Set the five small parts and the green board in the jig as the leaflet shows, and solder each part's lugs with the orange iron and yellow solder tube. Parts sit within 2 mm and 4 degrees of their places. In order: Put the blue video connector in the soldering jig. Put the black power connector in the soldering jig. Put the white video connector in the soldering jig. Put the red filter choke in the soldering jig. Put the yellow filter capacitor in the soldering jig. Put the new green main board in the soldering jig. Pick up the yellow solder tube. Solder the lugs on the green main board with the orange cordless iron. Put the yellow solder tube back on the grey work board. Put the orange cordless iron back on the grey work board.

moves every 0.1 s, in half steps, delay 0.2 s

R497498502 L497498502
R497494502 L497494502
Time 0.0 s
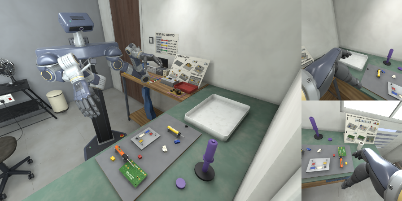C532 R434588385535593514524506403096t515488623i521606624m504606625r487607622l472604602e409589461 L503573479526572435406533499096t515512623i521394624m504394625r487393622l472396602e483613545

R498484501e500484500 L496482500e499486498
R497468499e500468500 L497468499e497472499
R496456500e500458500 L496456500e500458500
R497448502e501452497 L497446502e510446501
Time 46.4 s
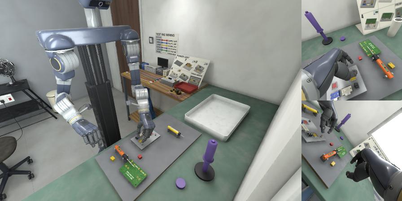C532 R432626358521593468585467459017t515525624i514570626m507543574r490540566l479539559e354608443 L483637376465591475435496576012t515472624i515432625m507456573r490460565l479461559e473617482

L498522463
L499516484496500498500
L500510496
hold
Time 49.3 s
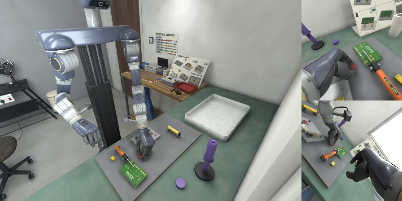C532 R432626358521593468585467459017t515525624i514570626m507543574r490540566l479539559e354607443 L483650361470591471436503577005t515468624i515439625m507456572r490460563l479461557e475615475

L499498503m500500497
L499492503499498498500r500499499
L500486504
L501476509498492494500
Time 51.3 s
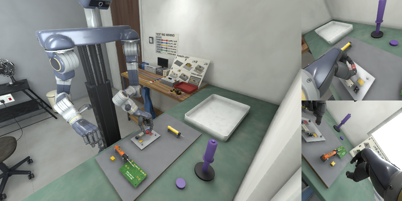C532 R432626358521593468585467459017t515525624i514570626m507543574r490540566l479539559e354607443 L493636392514592463404503471005t516468624i516439625m507456567r490459559l478460554e468616476

L511516540497454499500t500495499
L508518535500462496500i500505499
L504518526500472496500r500500501
L503516517500482496500m500500501
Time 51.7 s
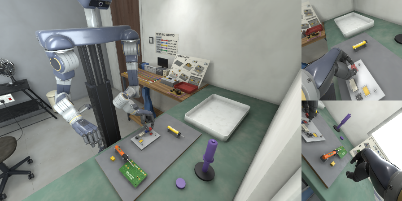C532 R432626358521593468585467459017t515525624i514570626m507543574r490540566l479539559e354607443 L496639401525591468421501439006t516469624i516440625m507456567r490459559l478460554e467616475

L502512511502490496500l500500501
L500506504
hold
hold
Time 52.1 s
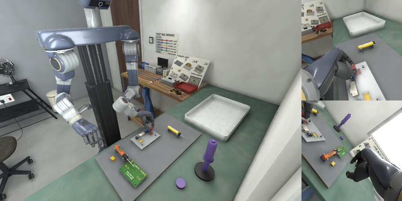C532 R432626358521593468585467459017t515525624i514570626m507543574r490540566l479539559e354607443 L497642404532590472429503430006t515468624i515439626m507456568r490459560l478460554e466616474

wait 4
L500500496
L500502488498500501500
L499506487491500501500
L499510491486500500500
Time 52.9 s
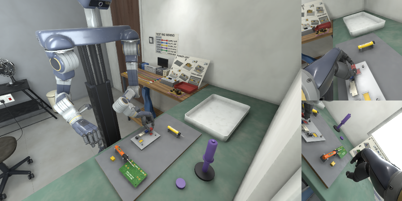C532 R432626358521593468585467459017t515525624i514570626m507543574r490540566l479539559e354607443 L497642403532591472429503430006t515468624i515439626m507456568r490459560l478460555e466615473

L500512496481500500500
L500510500477500501500
L500510504481500500500
L500508504488500500500
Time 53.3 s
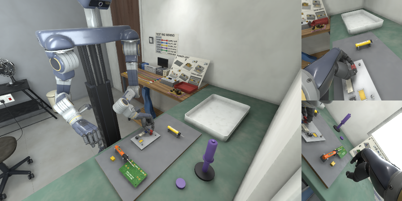C532 R432626358521593468585467459017t515525624i514570626m507543574r490540566l479539559e354607443 L497644400532588463429497430006t515468624i515439626m507456568r490459560l478460555e466616475

L499506503
L499506503
hold
L499502506
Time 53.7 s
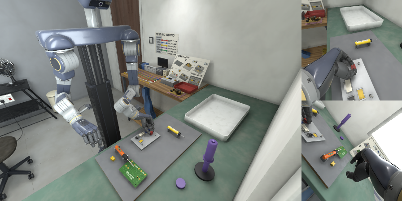C532 R432626359521593468585467459017t515525624i514570626m507543574r490540566l479539559e354607443 L497646400531584455429489431006t515468624i515439626m507456568r490459560l478460555e466617479

L500500507502500499500
L500500504506500498500
L500500500512500500500
L499500498514500500500
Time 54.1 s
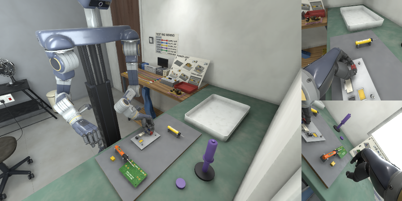C532 R432626358521593468585467459017t515525624i514570626m507543574r490540566l479539559e354607443 L497647401532584456429490431006t515469624i515439626m507456568r490459560l478460555e466617480

L501500497517500501500
L501500497517500501500
L499500498513500501500
L499500498507500500500
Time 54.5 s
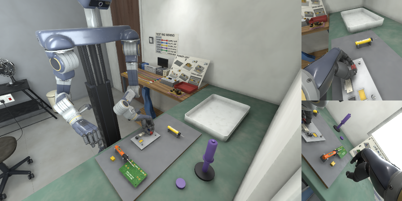C532 R432626358521593468585467459017t515525624i514570626m507543574r490540566l479539559e354607443 L497647400531588465428498430006t515469624i515439626m507456568r490459560l478460555e466616475

L500500500504500500500
hold
hold
Lt501496500i501504499
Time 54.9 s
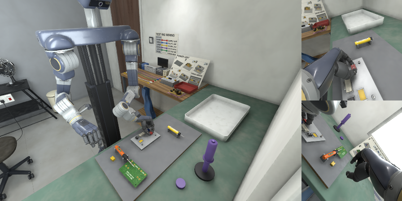C532 R432626358521593468585467459017t515525624i514570626m507543574r490540566l479539559e354607443 L497647400531591471429503430006t515469624i515439626m507456568r490459560l478460555e466615471

Lt500499500i500501500
Lt500501500i500499500
Lt500502500i500498500
Lt500503500i500497500
Lt500505500i499496500
Lt500506500i499495500m500500502r500500502l500500502
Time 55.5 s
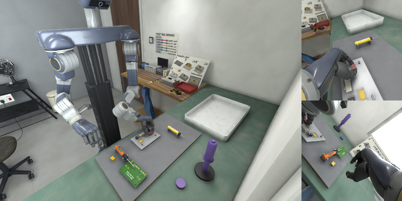C532 R432626358521593468585467459017t515525624i514570626m507543574r490540566l479539559e354607443 L497647400531591471429503430008t515470625i515438626m507456568r490459560l478460555e466615471

Lt500506500r500502503
Lt499505500m499499503r500501505
Lt499504500m499500502r500501503l500500502
Lm499500502r500500502
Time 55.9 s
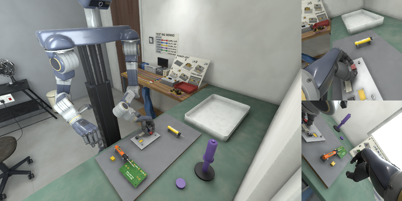C532 R432626358521593468585467459017t515525624i514570626m507543574r490540566l479539559e354607443 L497647400531591471429503430014t516474624i515433626m507456569r490459562l478460556e466615471

Lm500500502r500500501
L499498503m500500502l501500501
L499494503m500500502
L499488503500502500500t500499500
L503478505500506500500t500497500l500501501
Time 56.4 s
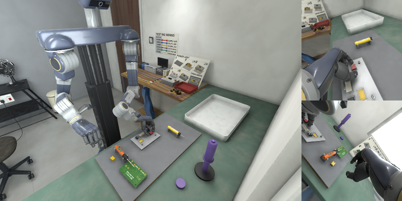C532 R432626358521593468585467459017t515525624i514570626m507543574r490540566l479539559e354607443 L497647400531591471429503430018t515477624i515432626m506456572r490460565l478460558e466615471

R499500503t500499500 L506470510501510502500t500496500m500500501
R508506505500504504500 L510466515503518501500
R517512504502508511500 L512466523503528498500
R530520502503512517500 L518468529506538494500l501500500
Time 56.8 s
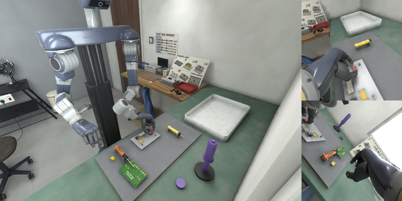C532 R432626358521593468585467459017t515524624i514570626m507543574r490540566l479539559e354607443 L497643401529591470426502433016t515475624i515432626m506456574r490460566l478461559e467615473

R543528504503518524500 L522474531509544492500
R550540504502524529500 L521482534510548489500
R550546501502526529500 L520486535510548486500
R543542501500520526500 L520486535509548485500
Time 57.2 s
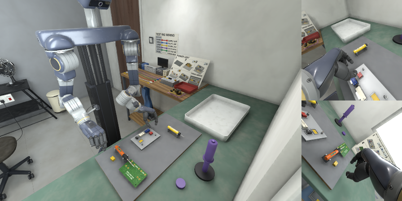C532 R438631359506595470584479451018t515524624i515570626m507543574r490540566l479539559e362612439 L501636406524592468411508456015t515474624i515432626m506456574r490460566l479461559e468618484

R532536501498514520500 L520488535509548485500
R518526503497510511500 L520490535511548484500
R508516502 L520490535510548482500
R501508502499502503500 L520490535510548482500
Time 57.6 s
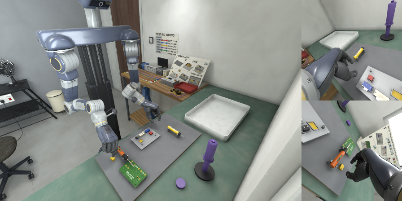C532 R447640359483594471578495438018t515524624i515570626m507543574r490540566l479539559e374617432 L505633413521592467402520492015t515474624i515432626m506456574r490460566l479461559e466618502

L520492535511548484500
L519492533511548484500
L520492532510548482500
L519492533512548481500
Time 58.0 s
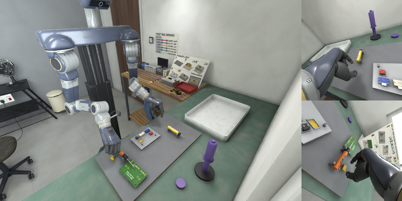C532 R448643359480594471577497436018t515524624i514570626m507543574r490540566l479539559e375617431 L510632420520592467410530530015t515474624i515432626m506456574r490460566l479461559e461614520

L519492533512548481500
L519492533513548480500e532468558
L518492532513546480500e555464560
L515492528513540483500e564460557
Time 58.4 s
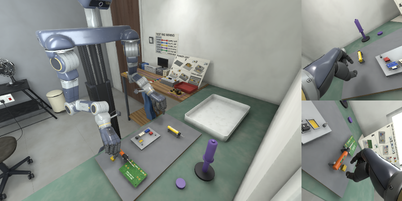C532 R448643359480594471577497436018t515524624i514570626m507543574r490540566l479539559e375617431 L514630428521593468431537563015t515474624i515432626m506456574r490460566l479461559e460608533

L513492525511534484500
L508494516507524489500
L505496508505514492500
L500498504502506496500
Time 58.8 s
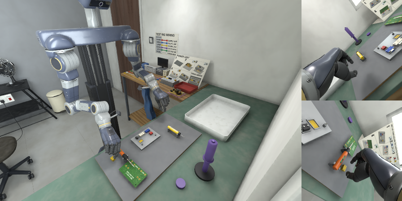C532 R448643359480594471577496436018t515524624i514570626m507543574r490540566l479539559e375617431 L518629434524592470460537584015t515474624i515432626m506456574r490460566l479461559e473600545

L499500503502502499500
L498500501
hold
hold
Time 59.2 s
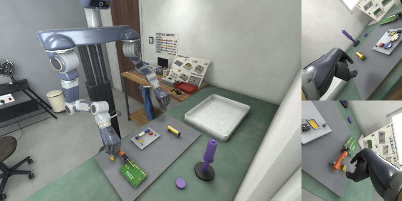C532 R448643359480594471577497436018t515524624i514570626m507543574r490540566l479539559e375617431 L519628435525592471467536587015t515474624i515432626m506456574r490460566l479461559e478596548

hold
hold
L496498500
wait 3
R497504499
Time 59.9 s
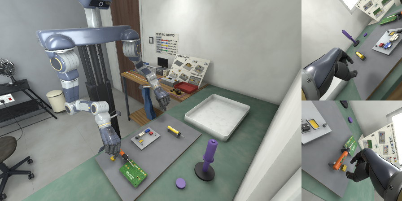C532 R448643359480594471577497436018t515524624i514570626m507543574r490540566l479539559e375617431 L519628435525592471467536587015t515474624i515432626m506456574r490460566l479461559e478596548

R497510499500498500500
R496516500
R496522500
R496524500
R498522501
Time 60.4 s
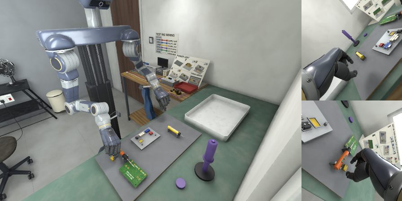C532 R448645359480594471577497437018t515524624i514570626m507543574r490540566l479539559e374617431 L519628435525592471467536587015t515474624i515432626m506456574r490460566l479461559e478596548

R498516501
R498508501499498498500
R498504501
hold
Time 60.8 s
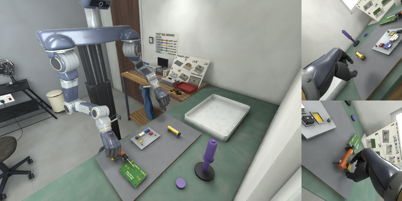C532 R447650359480594471577497437018t515524624i514570626m507543574r490540566l479539559e373617432 L519628435525592471467536587015t515474624i515432626m506456574r490460566l479461559e478596548

hold
Rt501504500i501493500
Rt501505500
Ri501492500
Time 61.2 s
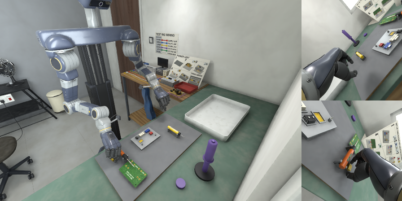C532 R447650359481594471578496437018t514524624i515570626m507543574r490540566l479539559e372616432 L519628435525592471467536587015t515474624i515432626m506456574r490460566l479461559e478596548

Rt501506500i501493500
Rt500505500i500493500
Rt500503499i500497499
Rt501506499i501494498m500500499
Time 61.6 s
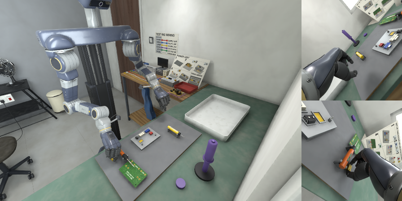C532 R447650359481594471578496437011t515527625i516562626m507544574r490540566l479539559e373616432 L519628435525592471467536587015t515474624i515432626m506456574r490460566l479461559e478596548

Rt501506498i501493497m500500497r500500497l500500498
Rt501506499i501495499
Rm500500497l500500497
Rm500500497r500501498
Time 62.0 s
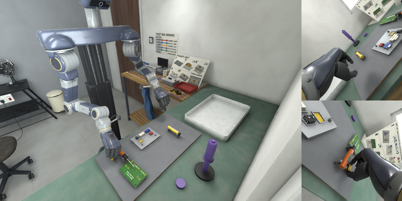C532 R448650359481594471578496437010t514527625i516560626m507544572r490540564l479539558e373616432 L519628435525592471467536587015t515474624i515432626m506456574r490460566l479461559e478596548

Rr500501498l500501498
hold
hold
R498494501
R498486501501498497500
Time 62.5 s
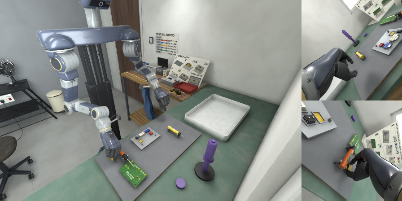C532 R447650359481594471578496437010t514527625i516560626m507544569r490541561l478540555e373616432 L519628435525592471467536587015t515474624i515432626m506456574r490460566l479461559e478596548

R502472503502494492500
R507462507504488488500
R512454516505478485500
R518452522505468482500
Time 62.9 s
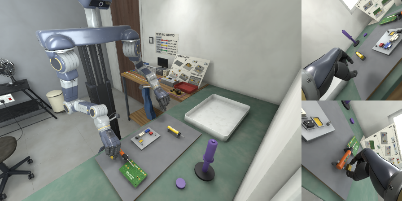C532 R448646359486595471580494440010t515527625i516560626m507544569r490541561l478540555e372616432 L519628435525592471467536587015t515474624i515432626m506456574r490460566l479461559e478596548

R526458526505460485500
R534468531503454489500
R537476533498450494500
R539482535498450497500
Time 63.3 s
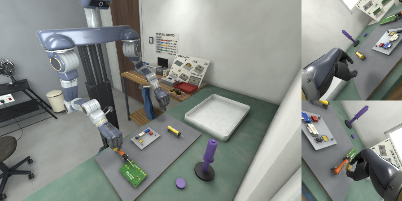C532 R454637364503596473591486462010t515527625i516560626m507544569r490541561l478540555e372616433 L519628435525592471467536587015t515474624i515432626m506456574r490460566l479461559e478596548

R540488534496450498500
R540494534494450499500
R541496535492450503500
R540500537490450504500
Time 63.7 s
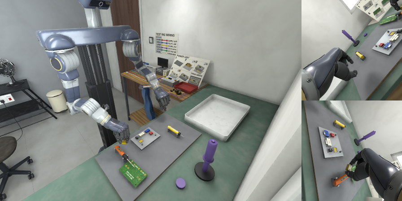C532 R464633372516595475599483499010t515527625i516560626m507544569r490541561l478540555e377617431 L519628435525592471467536587015t515474624i515432626m506456574r490460566l479461559e478596548

R540504537490448504500
R541508535492450505500
R540516534490454506500
R536524531490458506500
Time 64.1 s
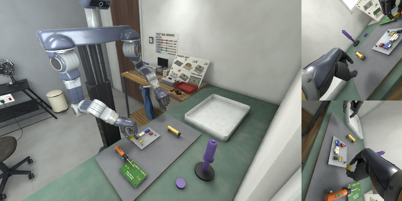C532 R473634380523594475592488537010t515527625i516560626m507544569r490541561l478540555e387619428 L519628435525592471467536587015t515474624i515432626m506456574r490460566l479461559e478596548

R528526525490466506500
R519524519494476506500
R509520511498486504500
R503514505498494501500
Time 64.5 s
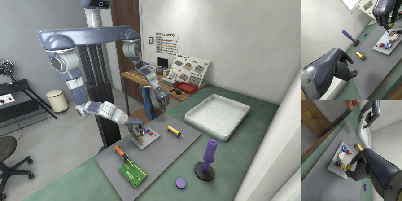C532 R481639386525594475578496563010t515527625i516560626m507544569r490541561l478540555e395618425 L519628435525592471467536587015t515474624i515432626m506456574r490460566l479461559e478596548

R499506503498498501500
hold
hold
hold
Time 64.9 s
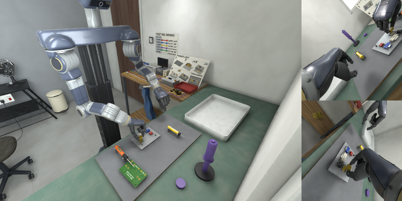C532 R482642387524594475575498567010t515527625i516560626m507544569r490541561l478540555e397618424 L519628435525592471467536587015t515474624i515432626m506456574r490460566l479461559e478596548

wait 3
R497504499500500493500
R497508499498498485500
R496512498497498481500
R496514498496500479500
R497514499497500483500
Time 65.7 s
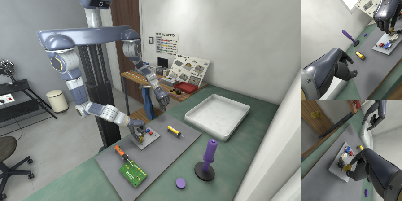C532 R482643387529592475574495567010t515527625i516560626m507544569r490541561l478540555e394619425 L519628435525592471467536587015t515474624i515432626m506456574r490460566l479461559e478596548

R497510499498500489500t502505499i500495498m500500499
R499506498
R498506501
R497504502
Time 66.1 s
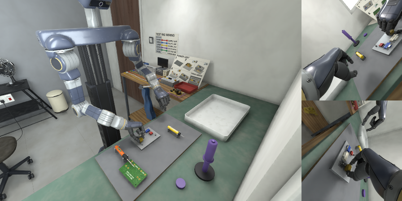C532 R483645386540588473573487567010t515527625i516560626m507544569r490541561l478540555e388619427 L519628435525592471467536587015t515474624i515432626m506456574r490460566l479461559e478596548

R494502502
R494500502499500503500
R496500500502500506500
R500500500502500511500
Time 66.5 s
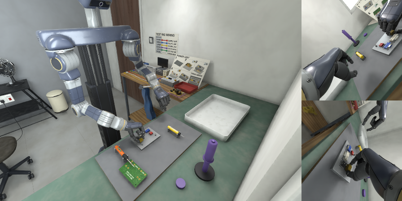C532 R482646386541587473573487567010t516527625i515560626m507544568r490541561l478540555e387619427 L519628435525592471467536587015t515474624i515432626m506456574r490460566l479461559e478596548

R502502499504500514500
R503502501502500515500
R502500499502500515500
R502500499502500511500
